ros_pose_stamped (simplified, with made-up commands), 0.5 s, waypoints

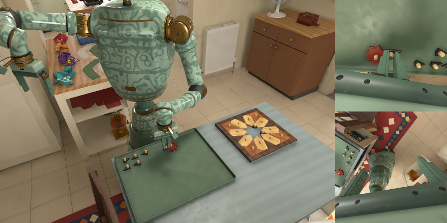R 424 -249 1200, 1 0 -100, 0 -100 0, 110. L 317 232 875, 1 0 -100, 52 -86 0, 11. Base. Camera 998 463 1670, -74 -23 -63, -26 96 -5
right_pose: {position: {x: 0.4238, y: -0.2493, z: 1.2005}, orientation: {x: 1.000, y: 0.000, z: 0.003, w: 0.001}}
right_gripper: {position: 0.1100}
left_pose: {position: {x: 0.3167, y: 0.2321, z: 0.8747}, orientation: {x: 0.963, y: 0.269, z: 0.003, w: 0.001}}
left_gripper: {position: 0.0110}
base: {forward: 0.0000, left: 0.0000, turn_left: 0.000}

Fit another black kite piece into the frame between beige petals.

right_pose: {position: {x: 0.4237, y: -0.2488, z: 1.2006}, orientation: {x: 1.000, y: 0.000, z: 0.003, w: 0.002}}
left_pose: {position: {x: 0.2296, y: 0.4076, z: 0.8758}, orientation: {x: 0.935, y: 0.354, z: 0.002, w: -0.003}}
left_gripper: {position: 0.0000}
